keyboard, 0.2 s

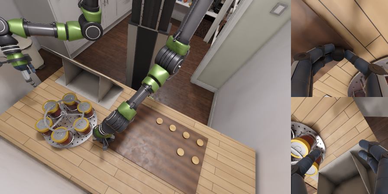R -487 610 461, 0 100 0, -50 0 87, 77, tips 0 -48 146, 12 47 147, -12 47 147. L -103 771 213, 0 100 0, -98 0 -21, 18, tips 0 17 145, 12 -18 147, -12 -18 146. Base. Camera 800, 13 83 54, 99 -15 0

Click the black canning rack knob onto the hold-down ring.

L> a1 r29 w1 x15
